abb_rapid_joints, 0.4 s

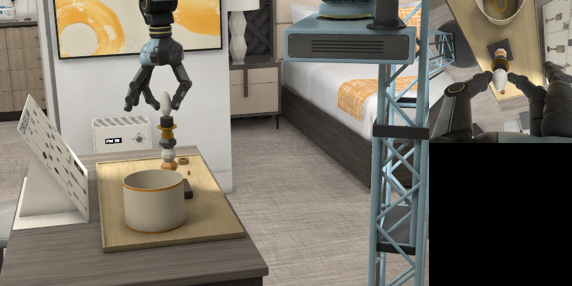R joints -76 65 -70 129 -99 -59 126, 516 175 276, -1 -1 -100, 99 15 -1, 27, tips 0 -27 176, 30 95 176, 0 23 178, -30 95 176. Torso joints 768. Camera -218 1822 683, 33 -90 -28, -94 -33 -3
MoveAbsJ [-76.0,65.3,-69.5,129.0,-99.0,-59.2,125.6], vmax, fine, tool0;
g_MoveTo 26.9;
Set_thumb [0.0,-27.3,176.1];
Set_index [30.3,94.6,176.5];
Set_middle [0.0,22.9,177.8];
Set_ring [-30.3,94.7,175.9];
Set_torso [768.1];

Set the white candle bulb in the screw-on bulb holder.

MoveAbsJ [-76.1,65.1,-69.7,129.1,-99.2,-59.3,125.3], vmax, fine, tool0;
g_MoveTo 29.2;
Set_thumb [0.0,-28.3,176.1];
Set_index [30.3,94.5,176.6];
Set_middle [0.0,24.4,178.0];
Set_ring [-30.3,95.6,175.9];
